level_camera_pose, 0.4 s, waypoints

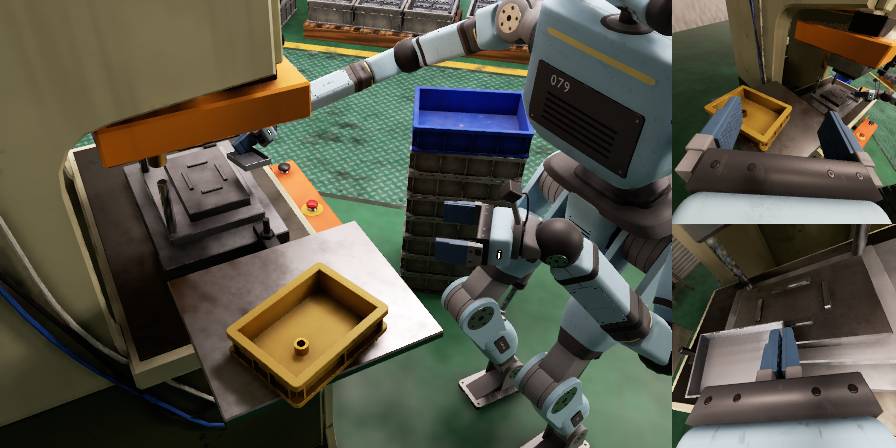R -279 1002 1520, -72 38 -58, -54 21 81, 2. L 179 685 792, -96 7 26, 26 6 96, 94. Camera 1940, 0 65 76, 100 0 0
R430750630428538442446521581002 L545671448404507526526506596094

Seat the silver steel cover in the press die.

R425752640422538451457524587000
